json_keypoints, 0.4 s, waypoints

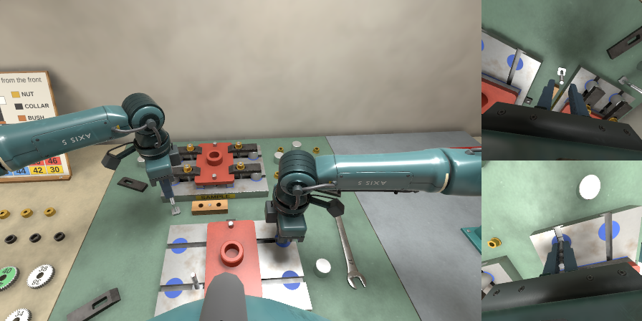R 380 -114 909, 0 0 -100, -100 3 0, 9. L 490 153 964, 0 0 -100, 96 29 0, 28. Base. Camera 112 -4 1406, 72 -4 -69, -5 -100 0
{"right": {"points": [379.7, -113.8, 1029.0, 394.0, -114.1, 909.0, 365.1, -113.2, 909.0]}, "left": {"points": [490.0, 153.0, 1083.7, 513.1, 159.8, 963.7, 467.2, 145.9, 963.6]}, "base": [0.0, 0.0, 0.000]}

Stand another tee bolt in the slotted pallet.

{"right": {"points": [378.9, -73.6, 1029.0, 389.0, -73.5, 909.0, 368.6, -72.9, 909.0]}, "left": {"points": [490.0, 152.9, 1083.7, 513.0, 159.7, 963.7, 467.2, 145.8, 963.7]}}
